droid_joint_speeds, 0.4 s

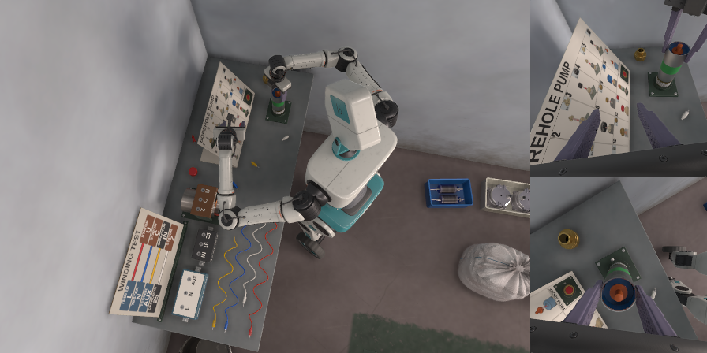R joints 80 26 -72 85 -101 103 154, 513 -128 182, 0 0 -100, -99 13 0, 60. L joints 59 46 -47 107 -105 75 -1, 549 130 233, 40 -49 -78, -77 -63 0, 70. Torso joints 397. Base. Camera -99 541 1912, 22 -18 -96, -75 -66 -4

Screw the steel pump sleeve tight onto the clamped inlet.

[-0.01, 0.00, 0.02, 0.00, -0.01, 0.01, 0.39, 0.44, 0.00, 0.00, 0.00, 0.00, 0.00, 0.00, 0.00, 0.45, 0.000, 0.000, 0.000, 0.000]
